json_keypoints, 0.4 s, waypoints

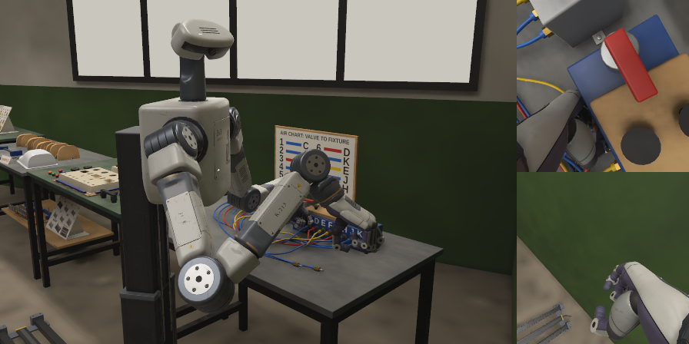R 497 -258 317, 0 0 -100, 100 0 0, 16, tips 17 25 106, 17 69 108, 6 44 74, -10 41 66, -22 40 60. L 316 680 32, 66 -26 -70, 61 -36 71, 0, tips 14 -36 104, 18 -58 107, 7 -45 63, -10 -43 56, -22 -42 51. Base. Camera 479 -1259 728, -19 96 -22, 98 20 0
{"right": {"points": [497.2, -257.8, 437.4, 479.4, -258.0, 317.4, 515.3, -258.1, 317.5], "thumb": [16.8, 25.4, 106.4], "index": [17.4, 68.7, 108.0], "middle": [5.9, 43.7, 74.4], "ring": [-9.8, 40.6, 66.0], "little": [-21.7, 39.5, 59.6]}, "left": {"points": [236.0, 711.0, 116.4, 321.8, 676.1, 39.4, 309.5, 683.4, 25.1], "thumb": [13.6, -36.2, 104.4], "index": [18.4, -58.0, 107.3], "middle": [6.5, -44.7, 62.8], "ring": [-10.3, -42.8, 56.0], "little": [-22.0, -41.9, 51.0]}, "base": [0.0, 0.0, 0.000]}

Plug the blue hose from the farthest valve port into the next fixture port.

{"right": {"points": [499.7, -256.1, 436.9, 481.6, -256.4, 316.9, 517.7, -256.5, 316.9], "thumb": [16.9, 24.6, 106.4], "index": [16.6, 68.7, 108.0], "middle": [5.9, 43.8, 74.5], "ring": [-9.9, 40.6, 65.5], "little": [-21.6, 39.5, 59.6]}, "left": {"points": [243.1, 717.1, 121.3, 325.7, 683.4, 40.4, 313.0, 691.1, 26.7], "thumb": [21.1, -59.1, 88.6], "index": [24.4, -33.9, 89.1], "middle": [6.5, -44.8, 62.7], "ring": [-10.6, -42.3, 55.8], "little": [-21.3, -41.0, 51.6]}, "base": [-0.1, 0.1, 0.000]}
